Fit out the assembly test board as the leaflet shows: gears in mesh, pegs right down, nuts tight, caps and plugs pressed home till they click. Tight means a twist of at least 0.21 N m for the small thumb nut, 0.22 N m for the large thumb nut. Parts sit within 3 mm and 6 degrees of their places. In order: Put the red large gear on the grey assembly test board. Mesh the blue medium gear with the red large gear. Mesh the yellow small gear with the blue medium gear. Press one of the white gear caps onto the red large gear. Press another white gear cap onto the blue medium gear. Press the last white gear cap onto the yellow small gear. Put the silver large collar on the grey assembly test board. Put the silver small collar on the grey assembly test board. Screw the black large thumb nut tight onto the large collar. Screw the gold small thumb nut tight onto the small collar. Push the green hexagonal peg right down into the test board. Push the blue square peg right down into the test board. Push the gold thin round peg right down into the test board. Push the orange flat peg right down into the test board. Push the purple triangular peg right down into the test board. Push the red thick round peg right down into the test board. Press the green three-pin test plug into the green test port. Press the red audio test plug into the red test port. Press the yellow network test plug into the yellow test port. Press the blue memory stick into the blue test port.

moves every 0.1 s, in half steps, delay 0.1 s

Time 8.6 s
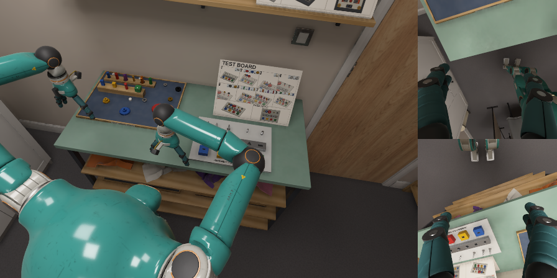C553 R469703384500600501410500544126t500425646i512574647m488574647e532653346 L375683422500600501590501456126t500575645i512426647m488426647e328619363

hold
R500508500e502514505 L500508500e499510506
R500526500497500501500e507544517 L501526503496500503500e490544522
R500544500495500502500e512572529 L504560509490500506500e497572544
R499552502e513584534 L509598516482500508500e519562556
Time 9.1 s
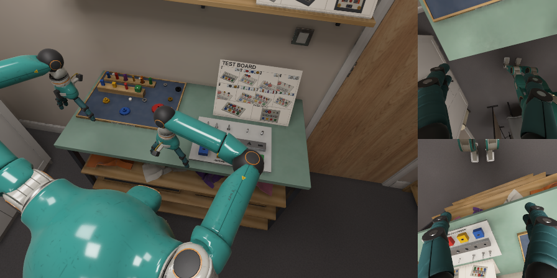C553 R469709383499600498410500544126t500425646i512574647m488574647e534662349 L375690422497600497590501456126t500575645i512426647m488426647e327627368

R501552503500500500500e511582531 L509620516479500509500e542540557
R500544500e508570527 L506610510484500509500e538540551
R501536498e505562523 L503590504487500507500e522554539
R498532499e504556523 L502576501488500505500e511560531
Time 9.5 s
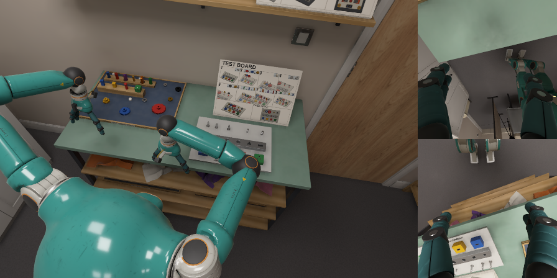C553 R469719384499600498410500544126t500425646i512574647m488574647e535675354 L376712424491598484590501456126t500575645i512426647m488426647e334634377

R498534499503500499500e502556522 L500576500488500505500e512560529
R500534500e501556519 L500576500490500506500e509562525
R502534501e499554518 L501572498491500504500e505562523
R500532500501500498500e499550515 L499568497492500502500e507556520
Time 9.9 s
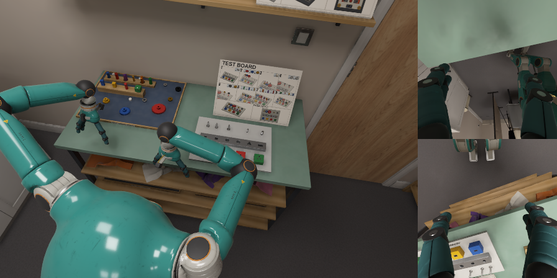C553 R469727384499600499410500544126t500425646i512574647m488574647e536689359 L376729424487596476590501456126t500575645i512426647m488426647e337647384

R500526500e497546514 L497556496494500503500e501556514
R500516500501500498500e495536513 L500534500e491558509
R498504499 L500514500e492534502
Le499508502
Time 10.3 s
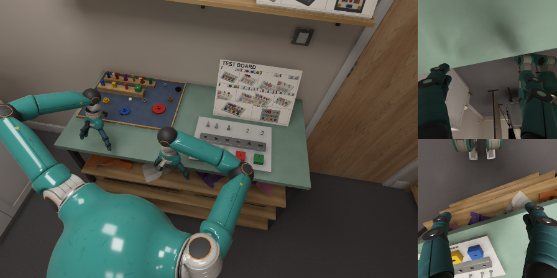C553 R469732384500600500410500545126t500425646i512574647m488574647e535698362 L376740424486595472590501456126t500575645i512426647m488426647e336660387

R500500500
R502504501500500500500
hold
B501500500
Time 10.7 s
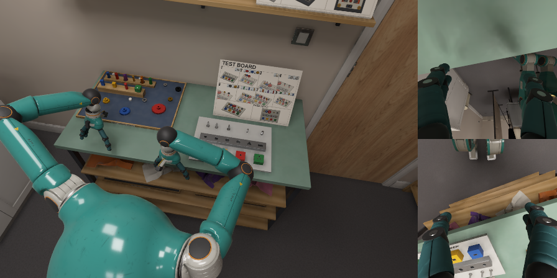C553 R469731384500600500410500545126t500425646i512574647m488574647e535698362 L376739423486595472590501456126t500575645i512426647m488426647e336661387

B509501499
R500502500 B521503497
B533505496
B544507495
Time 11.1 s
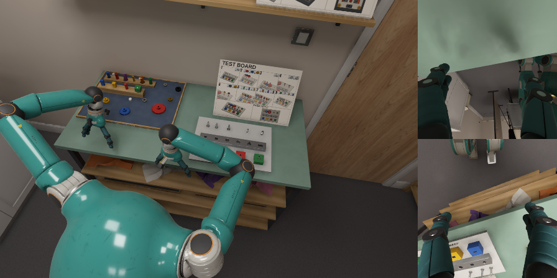C553 R471731389500600501411500545126t500425646i512574647m488574647e537698366 L378739429486595473589501455126t500575645i512426647m488426647e337661391

B552507493
B558508492
B561508492
B561509493
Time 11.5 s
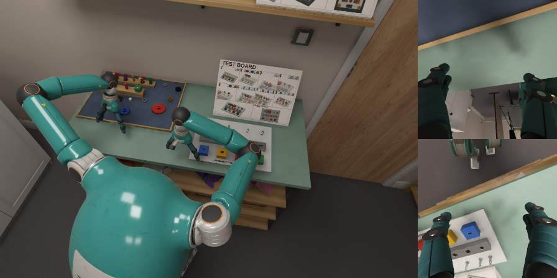C553 R481731411500600500412500547126t500425646i512574647m488574647e545699385 L389739453485595473588501453126t500575645i512426647m488426647e346661415

B557508493
B551507494
B544506494
B535505495
